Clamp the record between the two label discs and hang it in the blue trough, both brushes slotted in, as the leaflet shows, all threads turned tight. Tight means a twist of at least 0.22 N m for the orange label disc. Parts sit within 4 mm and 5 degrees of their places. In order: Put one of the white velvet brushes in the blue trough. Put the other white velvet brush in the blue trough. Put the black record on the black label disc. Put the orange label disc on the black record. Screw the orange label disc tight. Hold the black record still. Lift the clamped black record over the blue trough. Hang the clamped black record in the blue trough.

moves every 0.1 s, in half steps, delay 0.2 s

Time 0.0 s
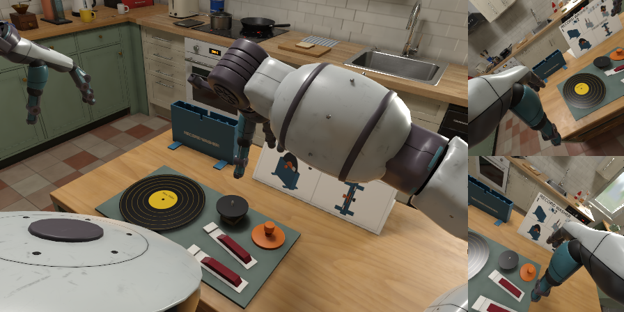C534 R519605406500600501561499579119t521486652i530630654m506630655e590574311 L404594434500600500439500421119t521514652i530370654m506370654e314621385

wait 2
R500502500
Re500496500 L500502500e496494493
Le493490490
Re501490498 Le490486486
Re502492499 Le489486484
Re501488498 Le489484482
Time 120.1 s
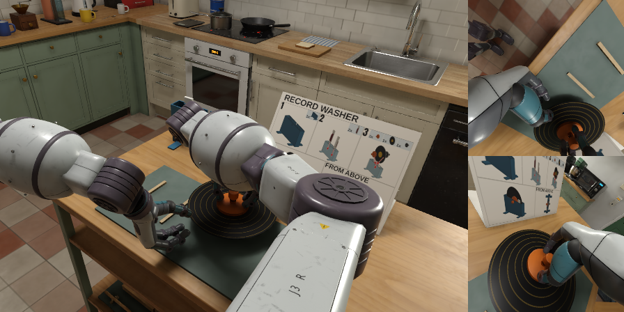C534 R508654429499600501599501485049t521523653i530592655m506593655e537586334 L477655404570542558533409527026t521465653i530419654m506418654e345587401

Ri500501500
R500506500498496499500m500501500
R500498500498486501500i500502500
R502490501500464500500t499499500i500502500
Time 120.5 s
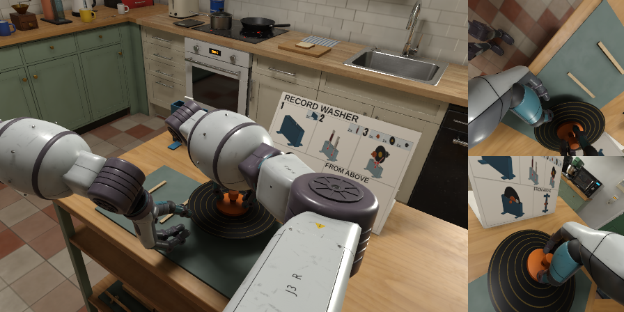C534 R508654429500600500599500486049t522523653i529592655m506593655e536585334 L477655404570542558533409527026t521465653i530419654m506418654e345587400

R504490501502430499500e567470466
R504494499502402501500i501500500m500499500e589460449
R501500496501390502500
R501498498501388502500e595470431
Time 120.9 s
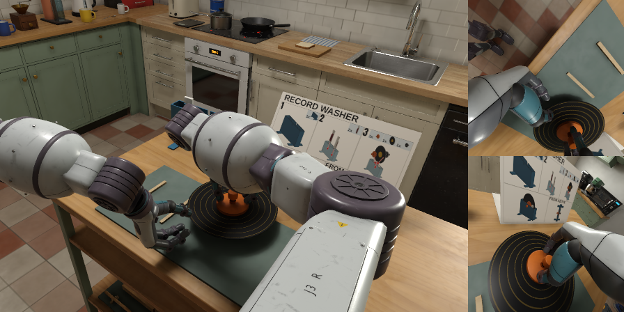C534 R508653430500600500595500531051t522523653i530594655m506594655e548580328 L477655404570542558533409527026t521465653i530419654m506418654e345587401

R499502498501388504500
R500500500501390504500e578480430
R500500500502400506500
R502496501504410505500e544468456
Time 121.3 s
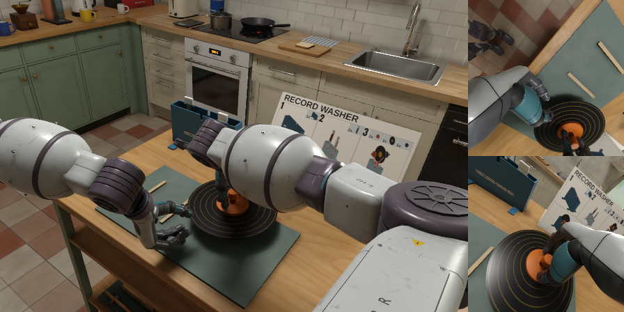C534 R508653429501600499544501590050t522523653i530594655m506593655e565575315 L477655404570542558533409527026t521465653i530419654m506418654e345587401

R502502499502422506500
R501498502501432504500e518478482
R501502502501440504500
R501500502501444504500
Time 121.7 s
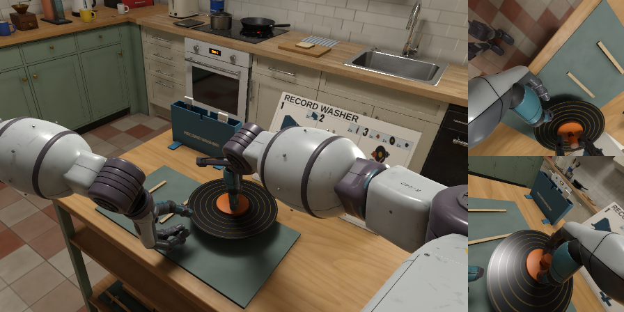C534 R508652429501600500488501599050t522523653i530594655m506593655e571569309 L477655404570542558533409527026t521465653i530419654m506418654e345587400

R502498501501444504500
R501498502501442504500
R501500502499442504500
R499502502499442502500e480570510
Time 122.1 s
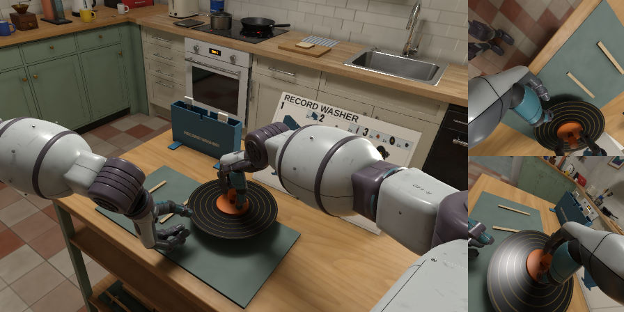C534 R508652429501600501449500586050t522523653i530594655m506593655e572573308 L477655404570542558533409527026t521465653i530419654m506418654e345587401

R499502502498438501500
R499502502498430501500
R501498504500424500500
R499502502500416500500
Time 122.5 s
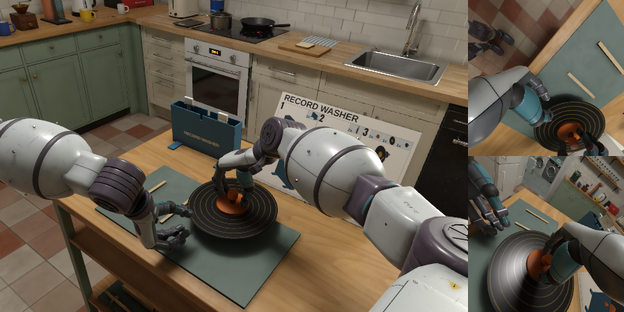C534 R508652429500600501416500555050t522523653i530594655m506593655e566585312 L477655404570542558533409527026t521465653i530419654m506418654e345587401

R498502501498408501500e408504579
R499500502498402499500
R499498502498396499500
R496502501497404497500
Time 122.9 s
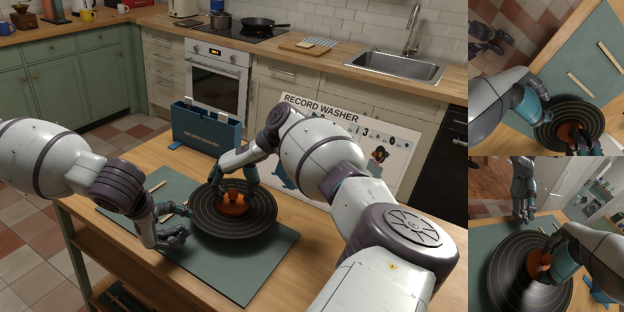C534 R509652429499600502400499494050t522523653i530594655m506593655e549587326 L477655404570542558533409527026t521465653i530419654m506418654e345587401

R496502501497424497500
R498504501496438495500
R500504500498442494500
R498504499498468494500
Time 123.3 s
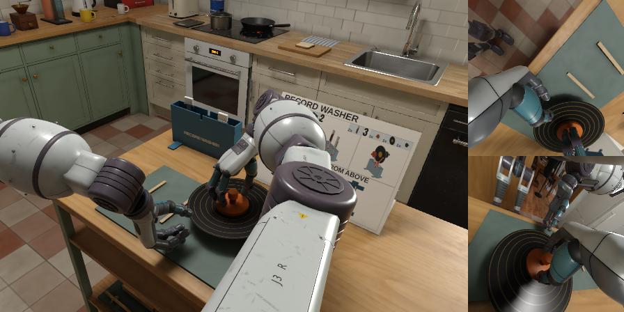C534 R508653430497600501420499440050t522523653i530594655m506593655e523584341 L477655404570542558533409527026t521465653i530419654m506418654e345587401

R498506499496514495500e515498494
R503512497497548497500
R507510496498562499500
R503510497500576500500m500500499
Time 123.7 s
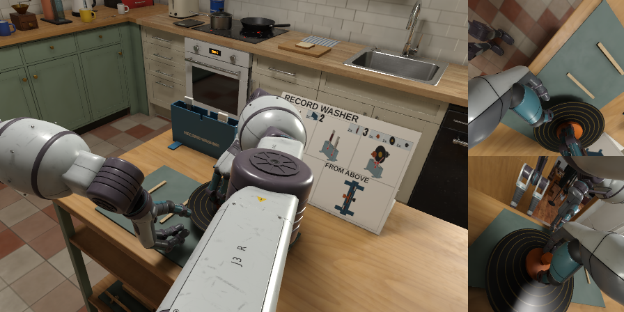C534 R508654430500600500420500440050t521523653i530594655m506593655e522583341 L477655404570542558532409527026t521465653i530419654m506418654e345587401

R502510499500590500500t501500500i499500499
R502510499501598502500
R502510499501600504500e620530405
R501510498501596504500e605516409
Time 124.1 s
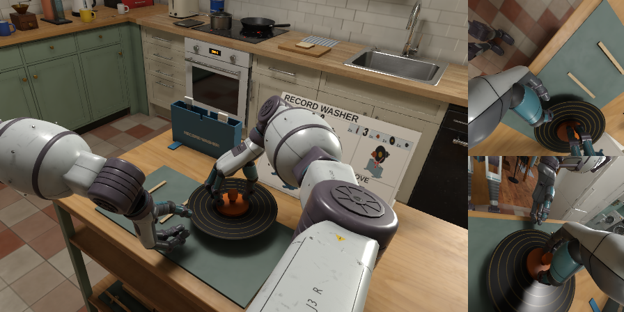C534 R508654429502600500400501496050t521522653i530593654m506593654e547589327 L477655404570542558533409527026t521465653i530419654m506418654e345587401

R501510498501590504500i500500501e585502421
R499510498503584503500t501501500m500501501e568490434
R499510498502574501500e554480449
R499510498501566502500e540474466
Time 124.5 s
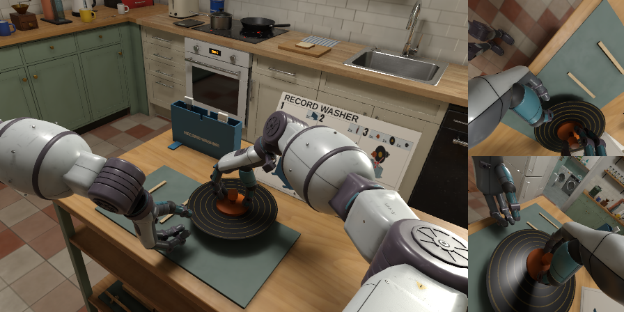C534 R508654429500600499418501557051t521522653i530593654m506593654e565588312 L477655404570542558533409527026t521465653i530419654m506418654e345587400

R500510500501562502500e529470477
R500510500501560502500t501502500e519452488
R499512498500558500500e512452497
R499512498500558500500
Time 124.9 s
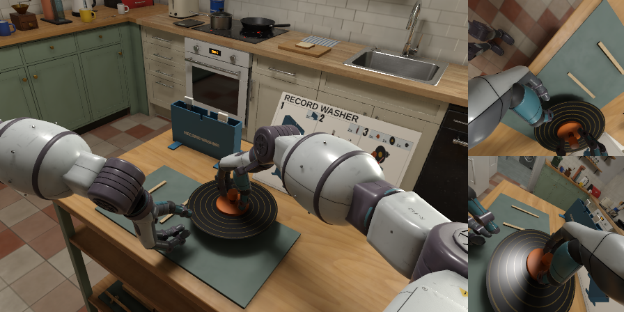C534 R508654429499600500451500587051t521522653i530593655m506593654e571580307 L477655404570542558533409527026t521465653i530419654m506418654e345587401

R498512499499560498500t501502500
R498512501499564498500t502502500
R498512501500572500500m501499500e484512517
R501512502500578500500e474516526
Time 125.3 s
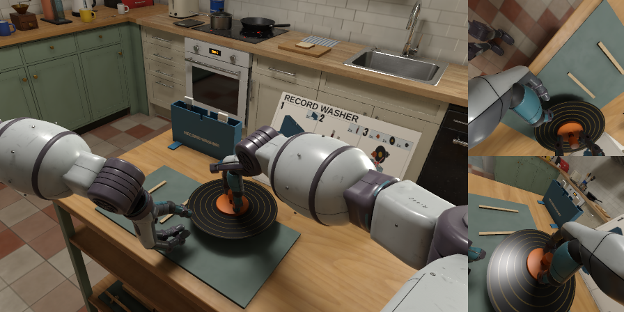C534 R508654429500600500491500600050t521523653i530593655m506594654e571576307 L477655404570542558533409527026t521465653i530419654m506418654e345587400

R499512502498590499500e460520541
R499512502498600499500e441526557
R499512502497608497500e428526567
R499512502497610497500e415528573
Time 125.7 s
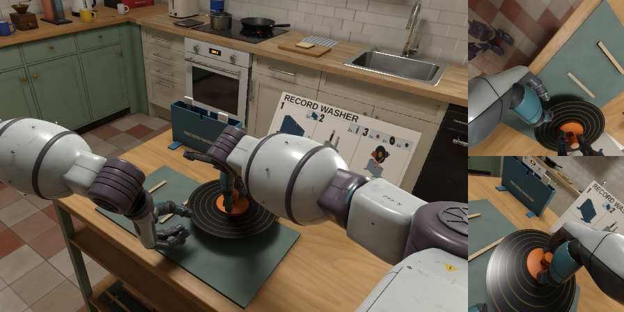C534 R508654429498600501550501586050t522522653i530593655m506593654e565579314 L477655404570542558533409527026t521465653i530419654m506418654e345587401

R499510504497610497500e404532571
R499510504497610497500i500501500m499500501e397536567
R499510502496580495500m499501501e419528551
R498510501496538495500t500502500e458514527
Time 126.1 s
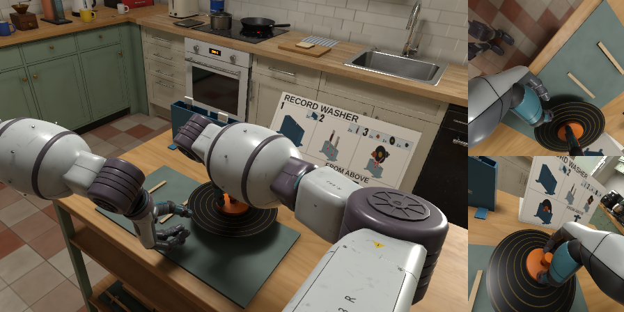C534 R508654429497600501596502526050t522522653i530593655m506593654e548585327 L477655404570542558533409527026t521465653i530419654m506418654e345587400

Rt500502500
R502510499499502498500
Rt500502500
Rm500501500
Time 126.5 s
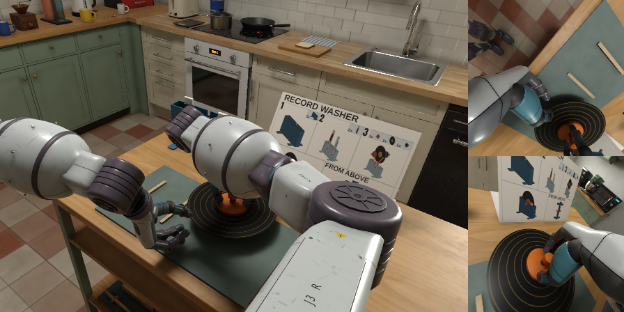C534 R508654429499600500599501510050t522523653i530593654m506593655e543586330 L477655404570542558533409527026t521465653i530419654m506418654e345587401

hold
R502508501500498500500 L503504503
R502498501500488500500 L510514505
R502490501500470500500 L518524511
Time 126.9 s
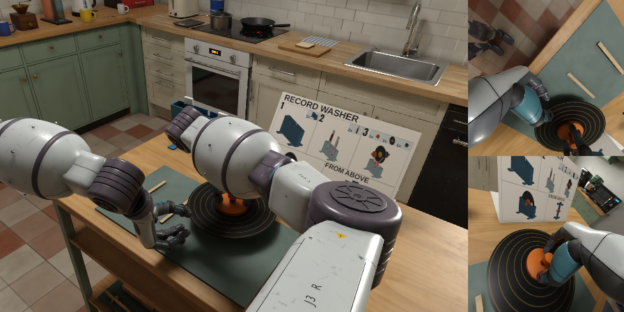C534 R508654429499600501599501511050t522523653i530593655m506593655e543586330 L477655404570542558533409527026t521465653i530419654m506418654e345587401

R502490501500438500500t499500500e555472467 L523526516
R504494499500410500500e579466448 L524520518
R501498498501394502500t500499500 L528512517
R501500498501392502500t500499500e584478430 L528508519
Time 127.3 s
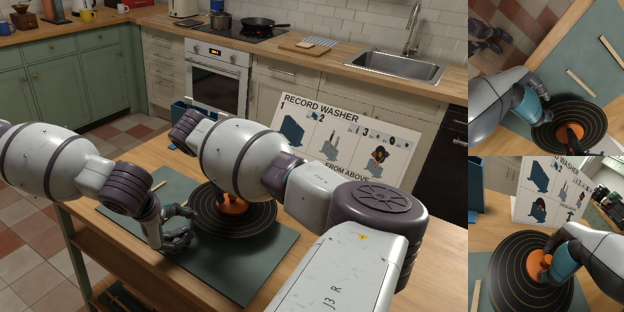C534 R508653430500600500587500549049t521524653i530594655m506594655e553581324 L481659407570542558533409527026t521465653i530419654m506418654e349590402

R502504499503394503500t500499500 L527504521
R500506500503402503500e560486441 L522502519
R500506500502436506500 L512502513
L504500505
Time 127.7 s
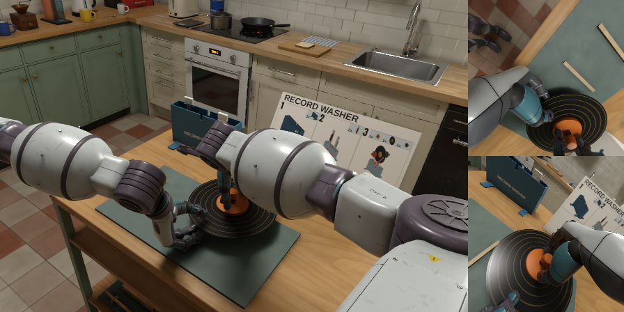C534 R508653429501600499530500595050t521523653i530594655m506594655e567578312 L487661411570542558533409527026t521465653i530419654m506418654e354591404

R498502501501496504500
R500502500
hold
hold
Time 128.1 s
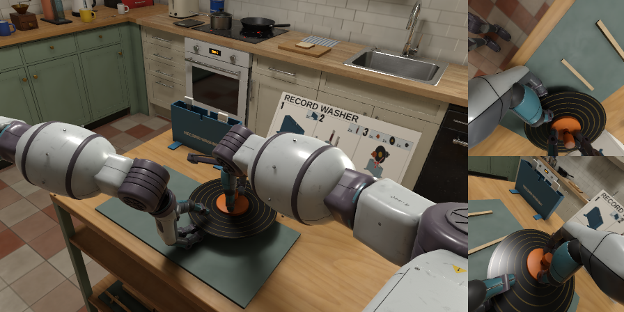C534 R508653429500600500519500598050t521523653i530594655m506594655e569577310 L487660412570542558533409527026t521465653i530419654m506418654e354591404

L501502498
R500502500
R500502500
L500500500
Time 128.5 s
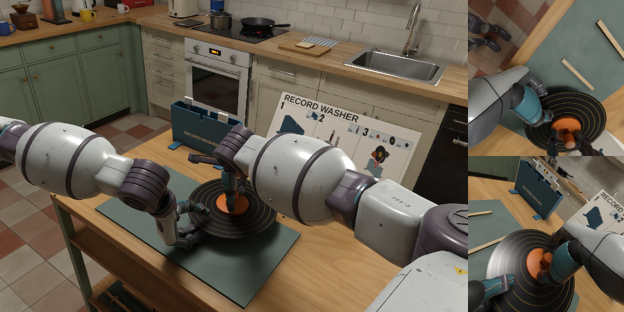C534 R508653429499600500520500598050t521523653i530594655m506594655e569577310 L488660411570542558533409527026t521465653i530419654m506418654e354591404

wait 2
R500506500 Lt500497500i500502500m500503500
R498510501499500498500 Lt500496500i500503500m500504500
R498512501 Lt500496500i500503500m500504500
R498514501 Lt500496500i500504500m500504500
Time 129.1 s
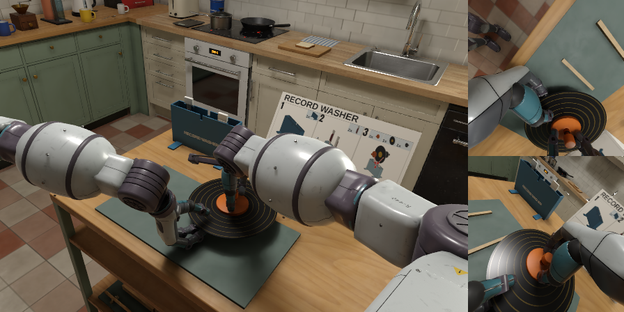C534 R508654429500600500520500598050t521523653i530594655m506594655e569578310 L488660411570542558533409527023t521464653i530420654m506420654e354591404

R500518500m500499500 Lt500497500m500504500
R500522500i500499500 Lt500497500i500504500m500504500
R500526500 Lt500497500i500504500m500504500
R500528500498502501500m501500500 Lt500496500i500504500m500504500
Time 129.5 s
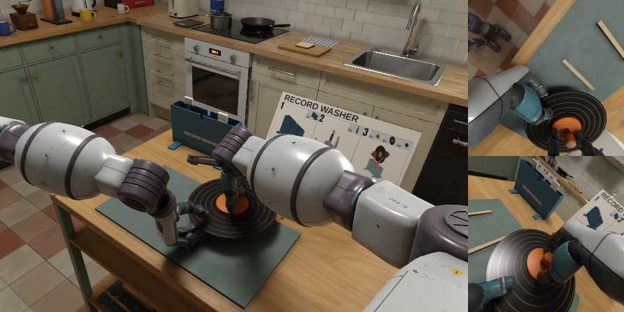C534 R508654429500600501520499598050t521522653i530593654m505593654e569578310 L487660411570542558533409527014t522459653i530424654m506425654e354591404

R500528500498522501500t501501500i500501500e488514510 Li500504500m500505500
R499528498498544499500e477518521 Lt500496500i500504500m500499500
R499528498498558499500t502501500e467522530 Lt500496500i500499500
R498528501499562498500i500501501e461524536
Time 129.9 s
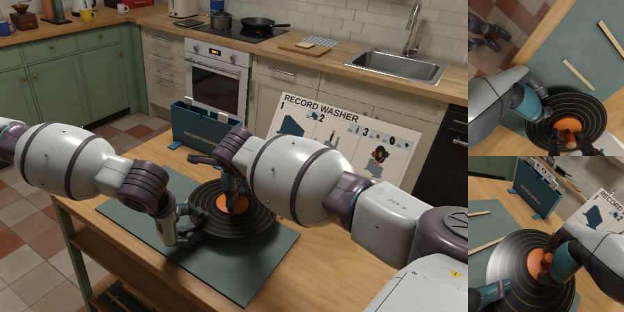C534 R508654430499600501529500596050t520522653i530593654m506593654e567579312 L487661411570542558533409527006t522455653i530428655m506429655e354591404

R500526500499562496500e455524538 Lt499496500
R500526500497560497500t503502500m500501501e452524541 Lt499496500
R500526500497558497500t503502501e449524540 Lt500499499i500502499m500501499
R501526502497556497500e448524538 Lt501496498i500505499m500503499
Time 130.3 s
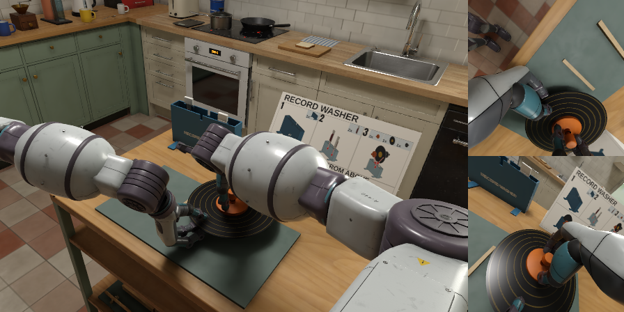C534 R508654429499600502567499575050t521522653i530592654m506593654e560582318 L487660411570542558533409527003t521451653i530427655m506426655e354591404

R501526502495552497500t502503501e448524536 Lt501492497i500507498m500504499
R501528502496550499500m499502501e449524533 Lt501491497i500508498m500504499
R501528502497548497500t503503500i500502501e451522531
R501528502497546497500i500503501
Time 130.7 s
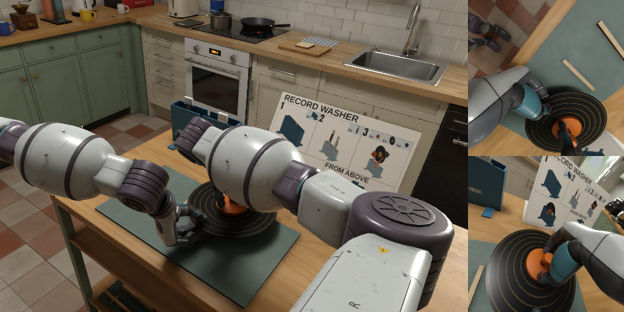C534 R508654429499600501590500544050t520522654i530592655m506592654e551585325 L487660411570542558533409527000t522448652i530429654m506428654e354591404

R501528502497546497500m500502501
R502528501498544499500 Lm500503499
R502526501498544499500t505503500i500503500
R502526501498542499500t506503500e452518522
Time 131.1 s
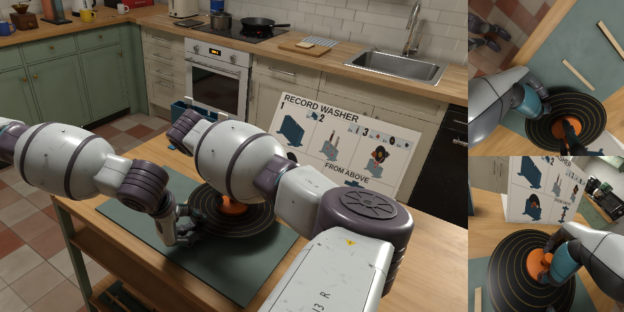C534 R508654429500600501599500513050t519522653i530592655m506593655e543588330 L487660411570542558533409527000t522448652i530429654m506428654e354591404

R502526501496542499500t507503500e454514522
R502526501498538499500i500503500e459506522
R502526501498526499500t508502500i500503500e471506515
Rm499500500
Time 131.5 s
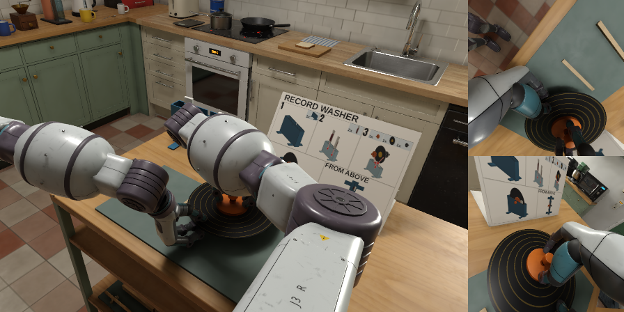C534 R508654429499600501599501485050t519523653i530593655m506594655e535589334 L487660411570542558533409527000t522448652i530429654m506428654e354591404

Rt509501500
hold
Rt505502500i499500500m500499500 Lt500495498i500505498
R502514501498502499500t501504500i499496500m500495500 Lt500498499i500502499m500501499
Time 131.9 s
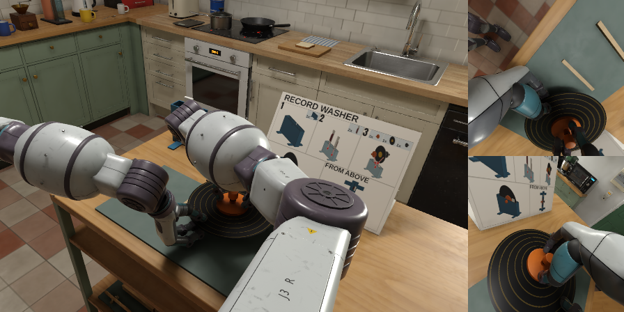C534 R508654429500600501598501479050t521524653i530593654m506594654e534589335 L487660411570542558533409527000t522448652i530429654m506428654e354591404

R503504503498500499500 Lt500501500i500499500m500499500
R503500503t500504500i500496500m500495500
R502496501t500504500i500495500m500495500 Lt500501500i500499500m500499500
Ri500496500m500495500 Lt500501500i500499500m500499500
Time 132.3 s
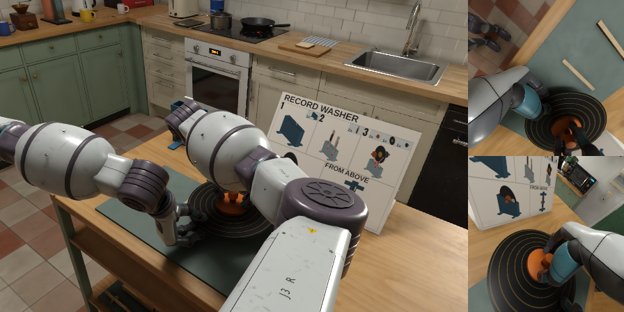C534 R508654430500600500598500479043t522526653i530590654m506589654e534589335 L488660411570542558533409527001t522449652i530428654m506427654e354591404

Rt500503500i500496500m500495500 Lt500503500i500497500m500497500
Ri500496500m500495500 Lt500510501i500493500m500493500
Rt500503500i500496500m500495500 Lt500514501i500491500m500491500
Rt500503500i500496500m500495500 Lt500515501i500489500m500489500
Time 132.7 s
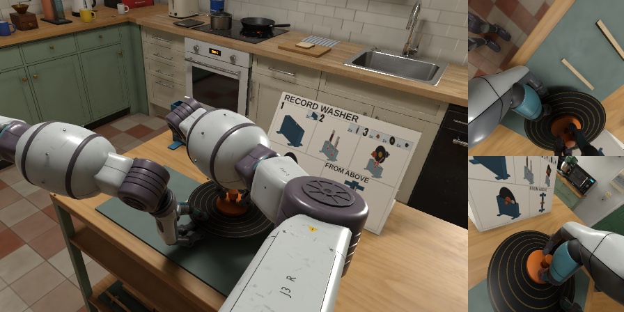C534 R508653430500600500598500479034t522529653i530585654m506583654e534588335 L488660411570542558533409527008t522453652i530424654m506424654e354591404

R500502500t500503500i500496500m500495500 Lt500511500i500493500m500493500
Rt500503500i500496500m500495500 Li500497500m500498500
Rt499503500i500496500m500495500 Lt500503500
R498504499t499504500i500496500m500495500 L499504498m500501500
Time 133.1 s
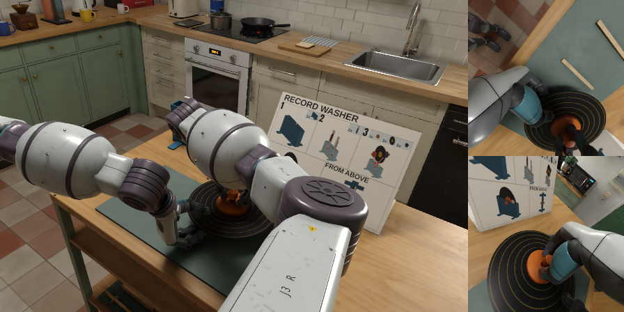C534 R508653430500600500598500479025t522533653i530580654m506577654e534588335 L488660411570542558533409527033t522468653i530414654m506414654e354591404

Rt500504500i500496500m500495500 L498504499
Rt500504500i500495500m500495500
Rt500499500i500495500m500495500
Ri501500500m500494500
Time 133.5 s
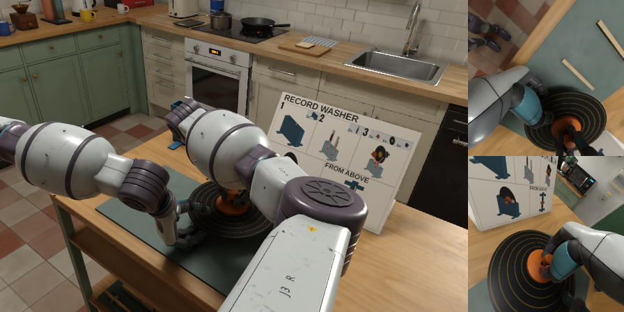C534 R508653430500600500598500479017t521536653i530575655m506571655e534588335 L487660411570542558533409527034t521470653i530415654m506415654e354591404

Rt500501500i500499500m500499500
Rt501516497i500492498m500497498
Rt502525493i499485495m501494496
Ri499485494m501493496
